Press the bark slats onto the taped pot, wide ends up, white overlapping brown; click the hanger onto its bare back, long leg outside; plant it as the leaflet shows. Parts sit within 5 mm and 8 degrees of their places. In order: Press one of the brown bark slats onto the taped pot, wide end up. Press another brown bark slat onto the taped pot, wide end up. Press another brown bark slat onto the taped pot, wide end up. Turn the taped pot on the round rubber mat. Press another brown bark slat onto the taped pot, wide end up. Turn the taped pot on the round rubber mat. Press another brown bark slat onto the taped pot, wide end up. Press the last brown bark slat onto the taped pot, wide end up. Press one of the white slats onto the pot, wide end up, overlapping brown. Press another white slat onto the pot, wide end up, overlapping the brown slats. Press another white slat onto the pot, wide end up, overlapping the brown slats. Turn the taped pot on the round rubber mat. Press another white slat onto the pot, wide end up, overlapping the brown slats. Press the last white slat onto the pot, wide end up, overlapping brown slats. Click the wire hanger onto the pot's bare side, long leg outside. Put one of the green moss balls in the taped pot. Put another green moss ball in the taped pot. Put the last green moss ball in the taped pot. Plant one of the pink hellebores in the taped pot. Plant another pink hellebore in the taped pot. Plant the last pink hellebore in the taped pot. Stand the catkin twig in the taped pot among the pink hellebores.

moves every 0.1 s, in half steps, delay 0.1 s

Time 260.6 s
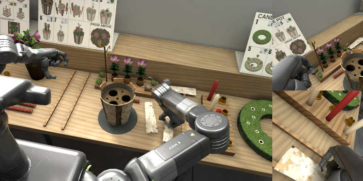C546 R555719411479598506596521483028t516518609i516576610m507545563r490543556l478542551e567638344 L436654419539592498456517411038t515490615i515416616m506456574r490460566l479461560e352670390

R492450544537494514500
R488440553547492518500e521490457
R486436554552490520500
R479440550553486518500
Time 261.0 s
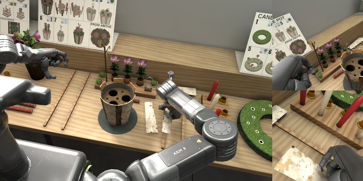C546 R553710421468590531594535495028t516518609i516576610m507545563r490543556l478542551e570637337 L436654419539592498456517412038t515490615i515416616m506456574r490460566l479461560e352670390

R477444545553482518500
R471454536553478518500
R468460527551474517500
R464470516549470517500
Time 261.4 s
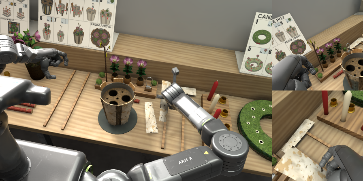C546 R547699431452569555588543522028t516518609i516576610m507545563r490543556l478542551e575639328 L436654419539592498456517411038t515490615i515416616m506456574r490460566l479461560e352670390

R462478509549468519500
R461488502547464518500
R460494500545462517500
R459498495543460516500
